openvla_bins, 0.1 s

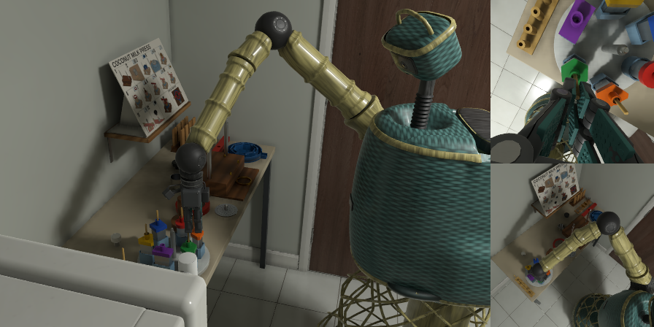R -157 190 1425, -2 89 45, 1 -45 89, 5. Camera 1005, 2 -89 -46

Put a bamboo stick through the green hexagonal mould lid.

128 135 131 128 128 128 0
